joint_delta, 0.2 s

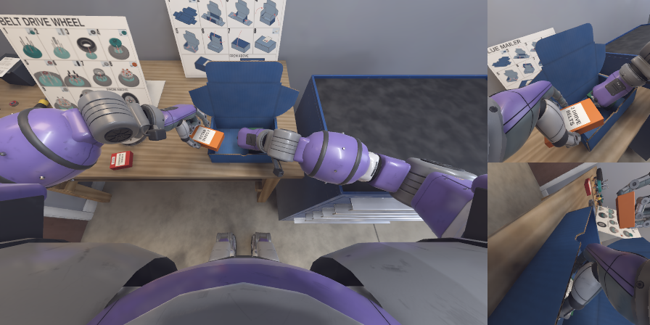R joints 45 38 -74 115 10 -51 -11, 406 -32 21, 60 -19 -78, 18 98 -10, 45, tips 15 -4 125, 16 68 125, 6 45 62, -11 43 56. L joints 34 64 -44 135 45 -53 49, 348 123 135, -6 -31 -95, -94 34 -5, 32, tips 15 -16 124, 16 -80 125, 6 -45 63, -10 -43 56. Torso joints 525. Base. Head 0 66. Camera 81 0 537, 41 0 -91, 0 -100 0

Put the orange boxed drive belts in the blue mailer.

R499500500498498502500501t500499500i500501500m500499501r500500500 L500500500500500500500485t501485498i501513499m500500500r500500500 B500500500
